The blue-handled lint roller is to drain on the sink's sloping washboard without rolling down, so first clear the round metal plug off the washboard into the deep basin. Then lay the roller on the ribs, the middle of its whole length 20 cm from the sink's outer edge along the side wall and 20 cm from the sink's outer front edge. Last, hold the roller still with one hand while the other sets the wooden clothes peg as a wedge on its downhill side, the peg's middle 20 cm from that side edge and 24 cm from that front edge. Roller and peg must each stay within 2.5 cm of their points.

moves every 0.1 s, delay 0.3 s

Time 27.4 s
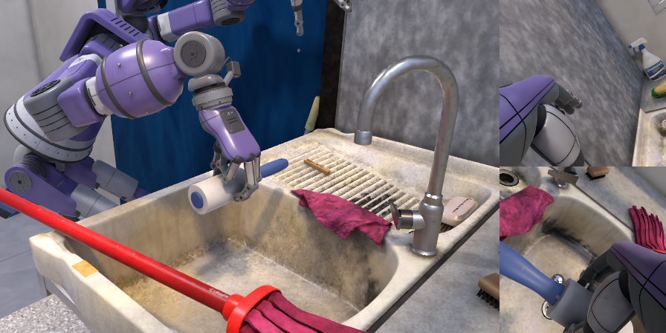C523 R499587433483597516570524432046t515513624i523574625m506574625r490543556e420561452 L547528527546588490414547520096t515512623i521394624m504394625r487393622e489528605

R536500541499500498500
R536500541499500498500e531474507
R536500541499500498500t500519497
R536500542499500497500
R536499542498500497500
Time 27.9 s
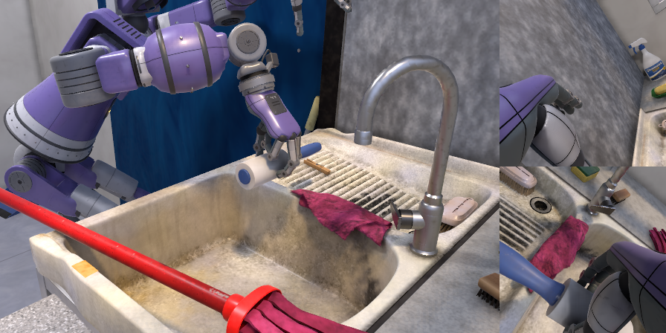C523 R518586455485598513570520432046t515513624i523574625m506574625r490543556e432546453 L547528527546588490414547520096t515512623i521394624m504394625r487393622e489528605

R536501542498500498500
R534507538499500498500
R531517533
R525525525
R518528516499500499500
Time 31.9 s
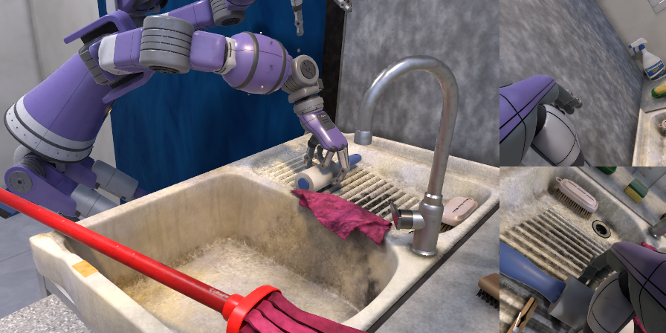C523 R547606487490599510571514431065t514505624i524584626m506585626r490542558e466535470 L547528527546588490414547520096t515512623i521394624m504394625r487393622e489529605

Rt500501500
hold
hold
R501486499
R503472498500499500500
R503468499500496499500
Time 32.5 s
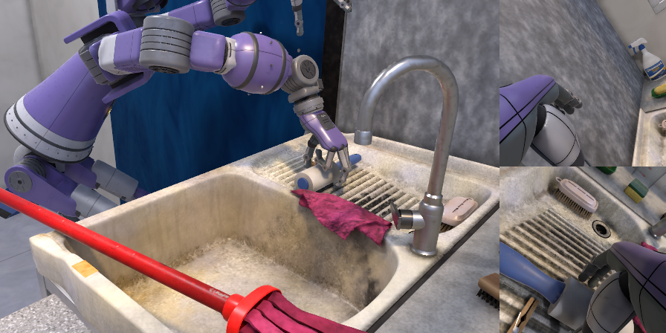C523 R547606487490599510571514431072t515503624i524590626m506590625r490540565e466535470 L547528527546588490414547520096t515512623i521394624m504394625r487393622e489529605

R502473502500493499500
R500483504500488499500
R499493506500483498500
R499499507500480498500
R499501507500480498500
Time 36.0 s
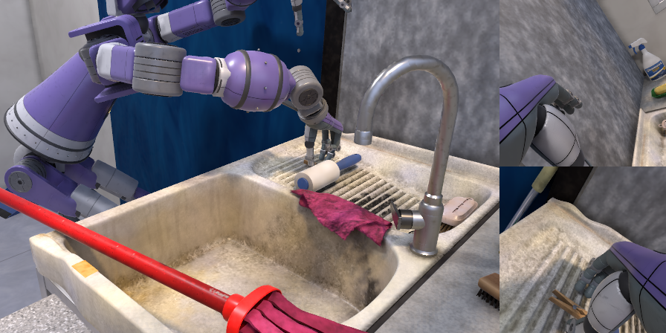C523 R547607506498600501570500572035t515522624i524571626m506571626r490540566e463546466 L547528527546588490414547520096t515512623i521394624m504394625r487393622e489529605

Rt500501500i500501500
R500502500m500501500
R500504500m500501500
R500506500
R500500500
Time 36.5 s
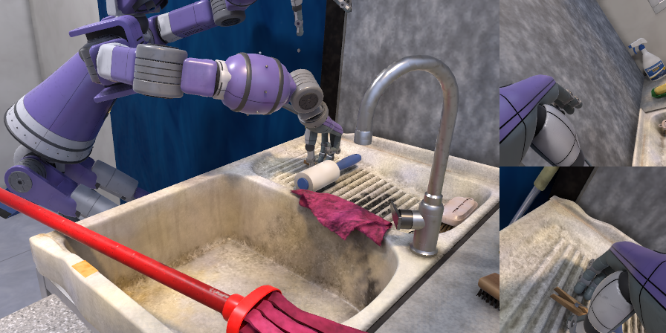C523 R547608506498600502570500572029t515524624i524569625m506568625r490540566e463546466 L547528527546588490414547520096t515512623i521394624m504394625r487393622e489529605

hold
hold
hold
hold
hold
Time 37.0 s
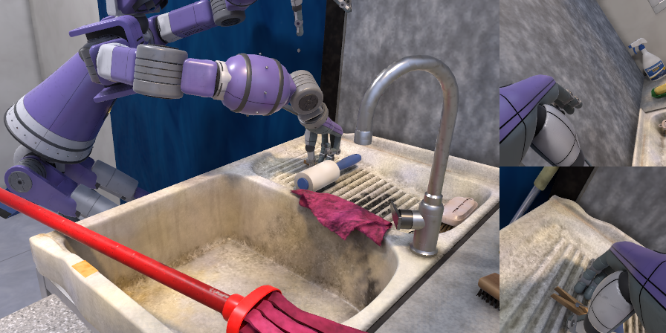C523 R547608506498600502570500572030t515525624i524569625m506569625r490540566e463546466 L547528527546588490414547520096t515512623i521394624m504394625r487393622e489529605

Rt500502500i500498500m500498500
Rt500505500i500495500m500495500
Rm500495500
Rt500504500i500495500m500495500
Rt500504500i500495500m500495500
Ri500495500m500495500
Rt499504500i500494500m500495500
Rt499504500i500494500m500495500
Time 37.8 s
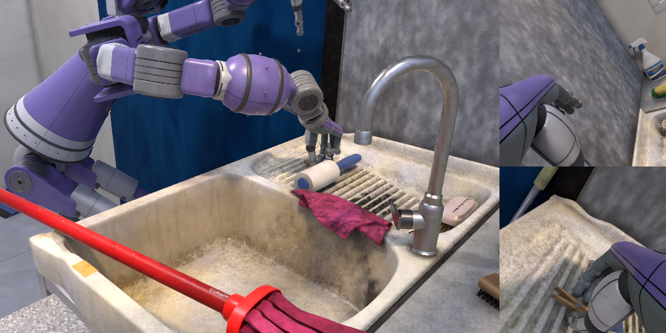C523 R547608506498600502570500572020t515530624i524565625m506564625r490540566e464546466 L547528527546588490414547520096t515512623i521394624m504394625r487393622e489529605

Rt500504500i500494500m500495500
Rt500501499i500498499m500499499
Rt501506498i499497498m500498498
Rt501511496i499496498m500496497r500500497
Rt501513496i499495498m500495497
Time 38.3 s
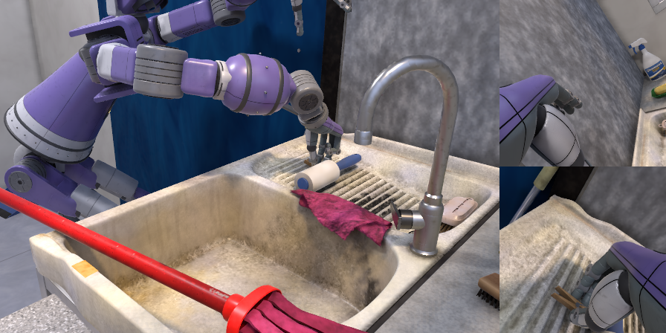C523 R547608506498600502570500572009t515533625i524558626m506557626r490540566e464546466 L547528527546588490414547520096t515512623i521394624m504394625r487393622e489529605

Rr500500497
Rt501511497m499495498r500500497
hold
Rr500500497
hold
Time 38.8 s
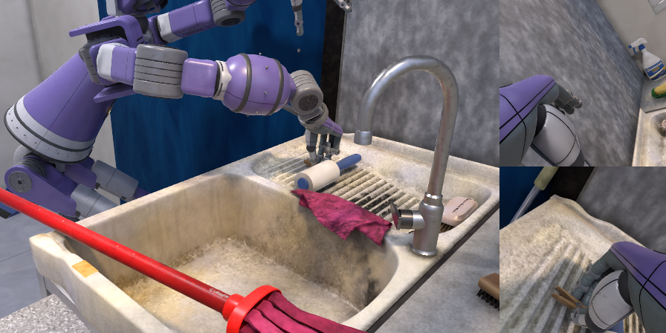C523 R547608506498600502570500572008t515534624i524557625m507557625r490540563e464546466 L547528527546588490414547520096t515512623i521394624m504394625r487393622e489529605

Rr500501497 Lt514491502i501494498m500497500
Lt545464498i502482491m500486497r499494498
Lt559435481i504473484m500477494r498484493
Rr500501499 Lt540415461i504470477m500466485r496470483
Lt500420454i503481484m500472484
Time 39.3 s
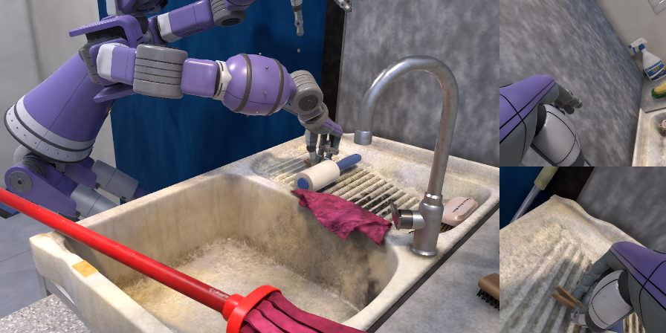C523 R547608506498600502570500572008t515534624i524557625m506557625r490541558e464546466 L547528527546588490414547520096t518510624i521393624m504393625r487393622e489529605

Lt479448469m500480484r497481485
Li501497496m501490490r498491491
Lt490492496r499494494
R500498500 L500501500t494497499i500500499m500498498
R498487501499500499500 L497511497501502501500t497499500i501497496e501500504
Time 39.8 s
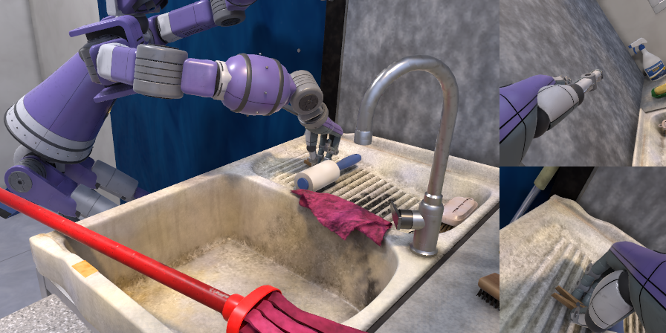C523 R547608506498600502570500572008t515534624i524557625m506557625r490542557e464546466 L547528527546588490414547520034t567405579i526359600m504352607r483361604e489529605

R497473502498500498500 L494524493501504503500e502500507
R501465497497500497500 L491535490501505504500e502499509
R508464488497500497500 L489543488502507504500e501495509
R519476474497500497500 L488548487502508505500i500497496e500494508
R528491462497500497500 L488549487502507506500e501501502
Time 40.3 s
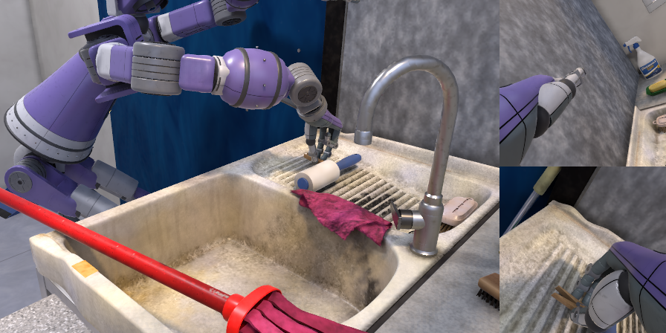C523 R546603506500600500570500572008t515534624i524557625m506557625r490542556e462544465 L545533525544589489414545523028t555396575i527360601m504347602r482355597e490529606

R532500456497500497500 L488551486502507506500e504513497
R533502456497500497500 L488551485502508506500e506522497
R526516466 L487552485502509506500e507527495
R516530478500500500500 L488551486502508505500e505530494
R507536489501500502500 L487551486502508505500
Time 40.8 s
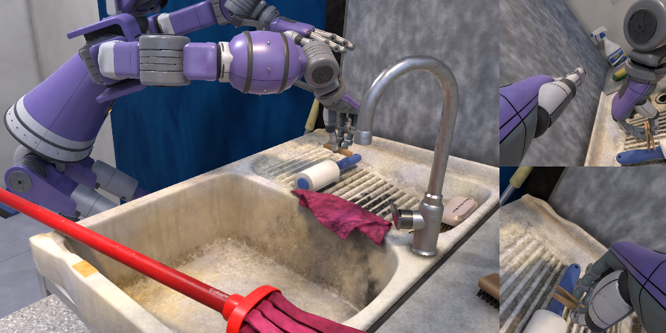C523 R557592491505600495570500572008t515535624i524557625m506557625r490542556e467542469 L539559518535593488414537536028t556397575i526360601m504347602r482355597e490529608

R501534497501500502500 L487552485502508506500
R500520501 L489548483502510505500
L491547482502512504500e499535489
L494538482501512502500e498532491
L497531482500513501500
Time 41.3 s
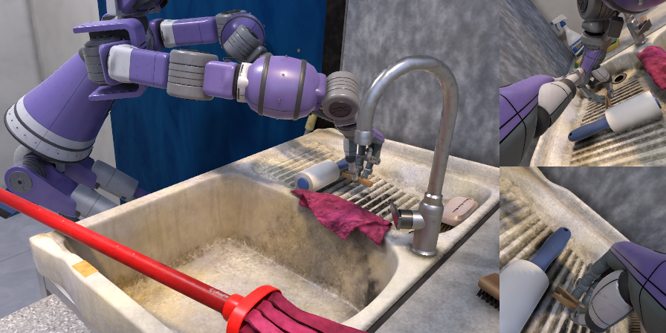C523 R565606481504600496569500572008t515535624i524557625m506557625r490542556e477551477 L532586510523596487417526550028t556397575i526360601m504347602r482355597e493545605

L499522485500511500500e496520493
L499516489499509499500e496520495
L499509494e498513497
L500503498500502500500e499506499
Le500502499
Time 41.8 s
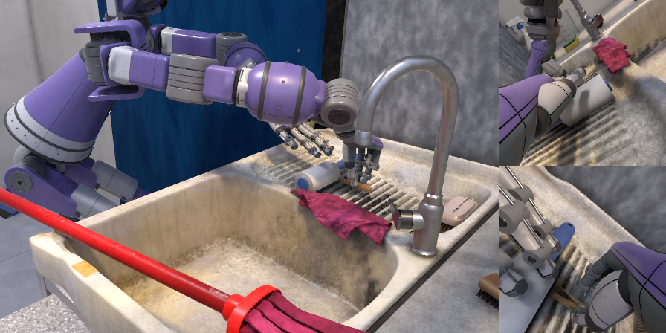C523 R565608481505600495569500572008t515535624i524557625m506557625r490542556e477552477 L528605501516598485429522567028t556397575i526360601m504347602r482355597e492560600

hold
L500500500
L500501500
L500503500
L500503500
L500503500i500501500
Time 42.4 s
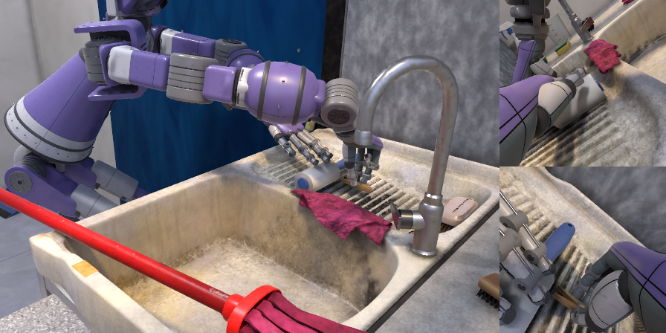C523 R565608481505600495569500572008t515535624i524557625m506557625r490542556e477552477 L528608499516597484433522571029t556397575i526359601m504347602r482355597e491563599

Li500497496
L500502500
hold
L500502501
hold
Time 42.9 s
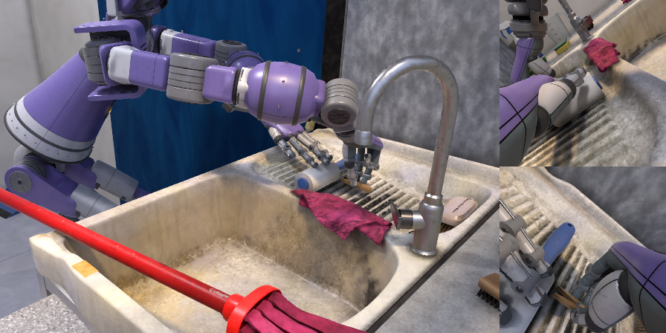C523 R565608481505600495569500572008t515535624i524557625m506557625r490542556e477552477 L528609499516597484433522571028t556397575i526361602m504347602r482355597e491564599

L499502500i500501500
Li501497496
hold
Li501496495
Li501497495
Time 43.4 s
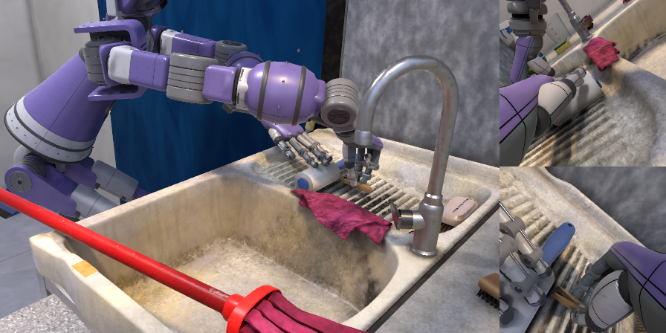C523 R565608481505600495569500572008t515535624i524557625m506557625r490542556e477552477 L528610500516597484433522570029t556397575i526359601m504347602r482355597e491565599

R500501500 Li501497495
R498505502502500502500 Li500500499
R496509503503500503500 L500501500i500501500
R495509503503500503500 Li500499499
R495507503503500503500 Li500498497
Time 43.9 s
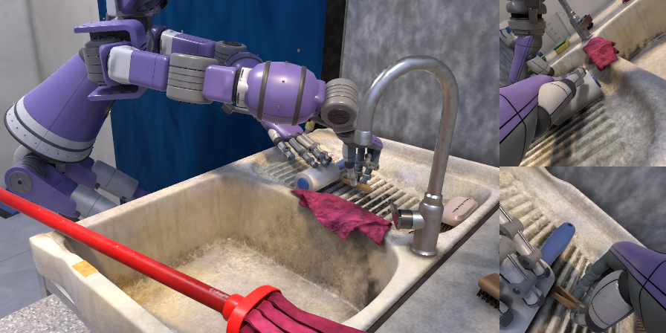C523 R565608481505600495569500572008t515535624i524557625m506557625r490542556e477552477 L528610500516597484433522570029t556397575i527358599m504347602r482355597e491565599

R496504503503501503500 L500502501
R497502503502500502500 Li501498497
R498500502501500501500 Li501498496
R499500501501500501500
Li500498496
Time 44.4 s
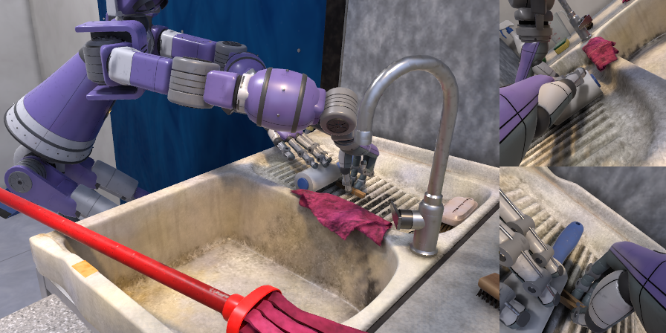C523 R562612483499600501570500572008t515535624i524557625m506557625r490542556e477554477 L528610500516597484433523570029t556397575i526358599m504347602r482355597e491565599

L500501500i500498496
Rt502509498m500496499r500501499 Li500498495
Rt501503499i500498499m500498499 L500501500i500497494
Rt500499500i500501500m500501500r500499500 L500501500i500498495m500501501
Rt500499500r500499501 L500501500i500500501
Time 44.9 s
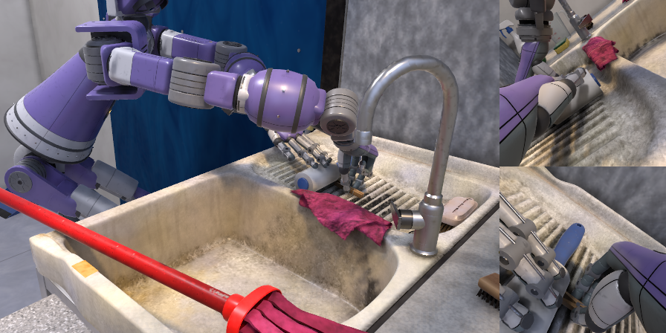C523 R562612483498600502570500572008t515535624i524557625m506557625r490542556e478554478 L528610500516597484433523570030t556397575i527357598m504347602r482355597e491565599

Rt500499500i500502500m500502500 Li500502504r500501500
Rt500498500i500503500m500503500 L500501500m500501502
Rt500495500i500506500m500506500r500500501 Lr500500499
Rt500490500i500511500m500511500r500499505 Lr500501501
Rt500486500i500515500m500515500r500498506 L500501500r500500501
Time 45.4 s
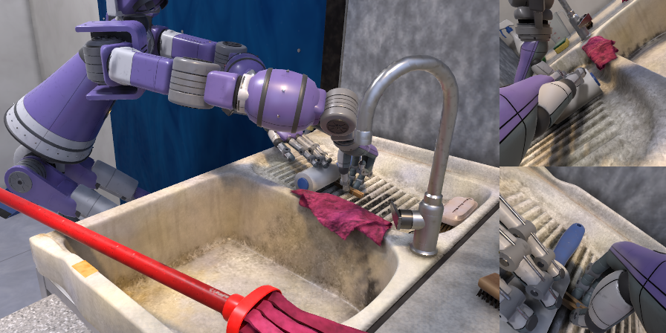C523 R562612483498600502570500572011t515532624i524559625m506559625r490542557e478554478 L528611500516597484433523570031t556397575i527355595m504347601r482355597e491565599

Rt500484500i500516500m500517500r500499506 L500502500m501501501
Ri500511500r500499504 Li500501501
Rr500500503 L500501500
Li500501502m500502502r500501500
Lr500501501
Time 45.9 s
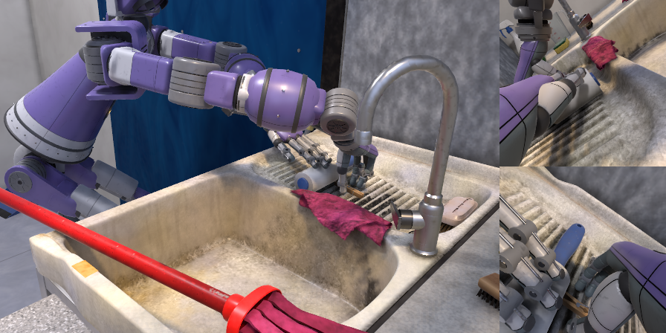C523 R562612483498600502570500572043t515518624i524576625m506576625r490540563e478554478 L528611500516597484433523570031t556397575i527356596m504346601r482354597e491565599

hold
Li500503503
L500502500i499504504m500502502
Li500503503
R501499500 Li500501500m500502502r501501501
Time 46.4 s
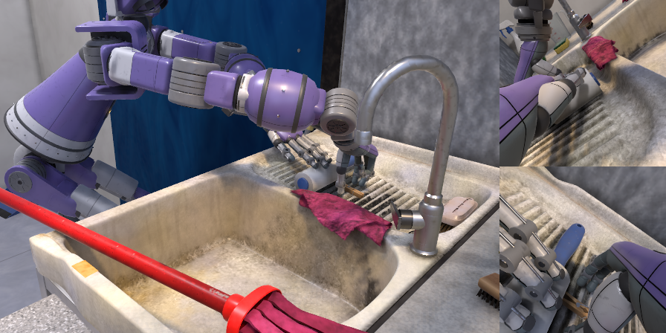C523 R562612483498600502570500572055t514512624i524581625m506582625r490540566e478554478 L528611500516597484433523570031t556397575i527356596m504346601r482355597e491566599

R501490500 L499501501
R501479500 Li500501501m501502503
R500470499 L500501500i500501501
R498464497
R489463490500504500500 Li500502502m500502503
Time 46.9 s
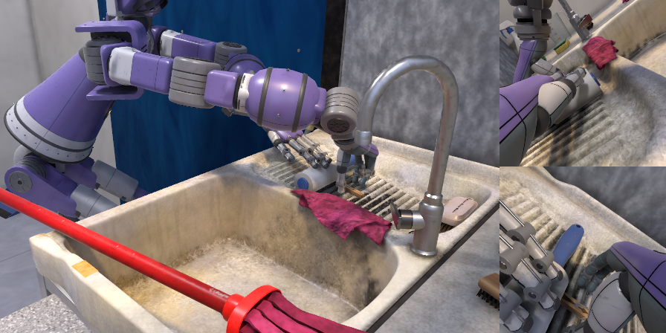C523 R562610483498600502570500572055t514512624i524581625m506582625r490540566e478553478 L528611500516597483433523570030t556397575i527356596m504347601r483355597e491566599

R479467482500508500500 Li500502503m500502502r500501502
R470474476500511500500 Lm500503503
R466479474500512500500 Li499502503m500502502r500501501
R466482474500512500500 Li499501501
R467483474501511501500 Lm500501500r499500500
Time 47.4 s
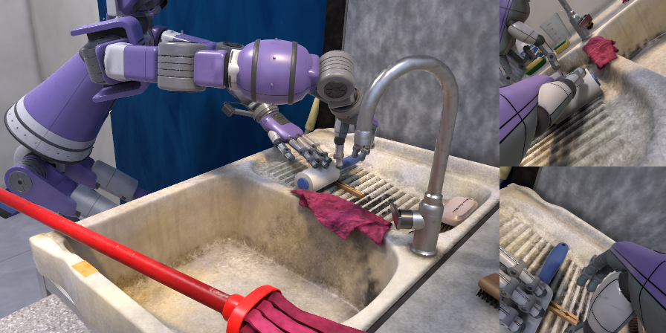C523 R557593479498600502574500568055t514512624i524581625m506582625r490540566e471545472 L528611500516597483433523570030t556397575i527357596m505346602r483355597e491566599

R471485477501510501500
R475487481500508500500 Lm500500499r499499499
R485493489500505500500 L500502501m500500499r500500499
L500501501i501500500m500500498r500498496
R501500499500500501500 Lm500500498r500499498
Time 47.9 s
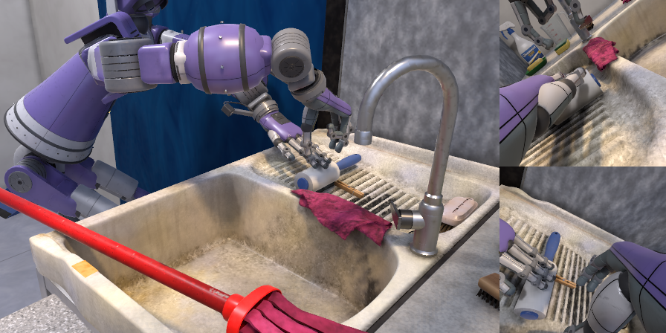C523 R540583465499600503586500550055t514512624i524581625m506582625r490540566e449542459 L528611499517597483433524570029t556397575i526357598m504348604r482356599e491566599

R501500500 L500502500m500500498r500499498
L500499500500500500500i500499500m500500497r500499498
L500493499500500501500m500499495r500499497
L501486499m500499496
L502477501501499501500i500500499m500500501r500497496
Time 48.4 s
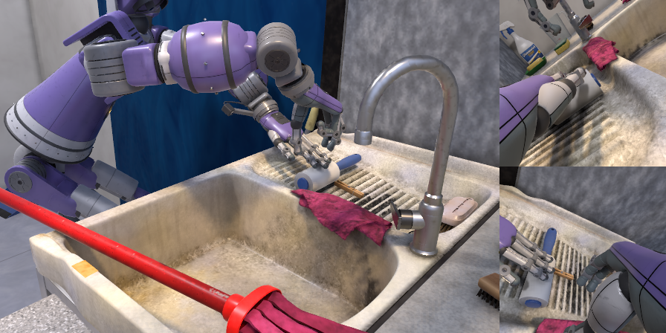C523 R536581463498600503589500546055t514512624i524581625m506582625r490540566e445543457 L528611500517597483433523570029t556397575i527357597m504348604r482356599e491565599

L503471505500497500500i500501500m500501503r500497496
L505466512500495500500m500502504
L505465519499493500500m500499500e507479513
L505463522499491499500i500499500m500499499e506474517
L505464522499491499500e504467517
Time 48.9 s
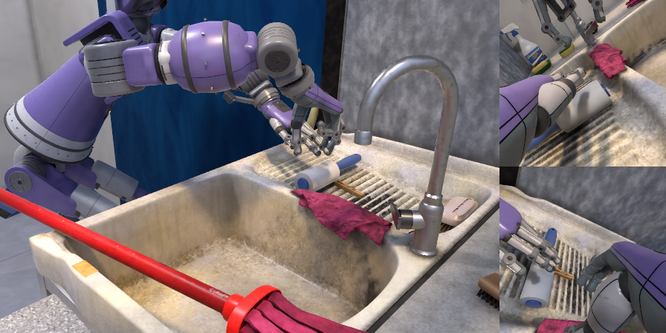C523 R536581463498600503588500547055t514512624i524581625m506582625r490540566e445543457 L529602500516597484432523569030t556397575i527357597m504347602r483357600e492561600

L505469519500493500500e502471514
L504475516500494500500
L503485510500496500500
hold
L500499500
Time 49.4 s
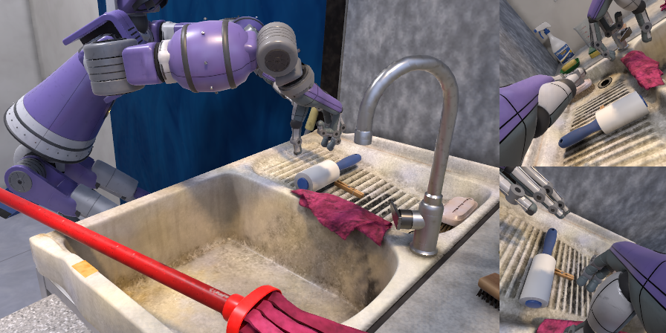C523 R536581463498600503588500547055t514512624i524581625m506582625r490540566e445543457 L532583511519597485423525558030t556397575i527356597m504347602r483357600e494547608

hold
hold
hold
hold
hold
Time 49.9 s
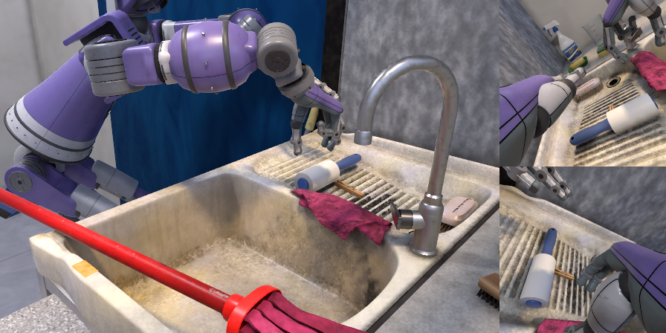C523 R536581463498600503588500547055t514512624i524581625m506582625r490540566e445543457 L532579513520597485421525556030t556397575i527356597m504347602r483357600e494545610

hold
hold
hold
hold
hold
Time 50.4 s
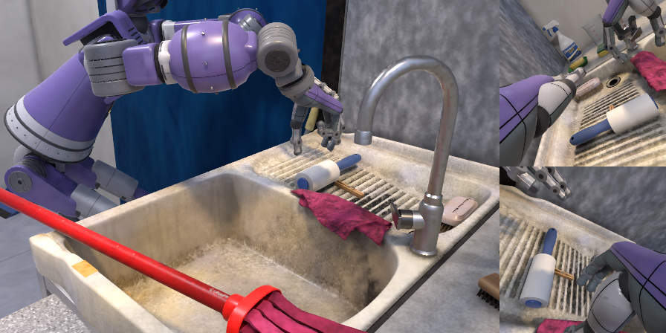C523 R536581463498600503588500547055t514512624i524581625m506582625r490540566e445543457 L532579513520597485421525556030t556397575i527356597m504347602r483357600e494545609

hold
hold
hold
hold
hold
hold
hold
hold
hold
hold
hold
hold
hold
hold
hold
hold
hold
hold
hold
hold
hold
hold
hold
hold
hold
hold
hold
hold
hold
hold
hold
hold
hold
hold
hold
hold
hold
hold
Lr499496496
hold
hold
Lr500501501
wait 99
done
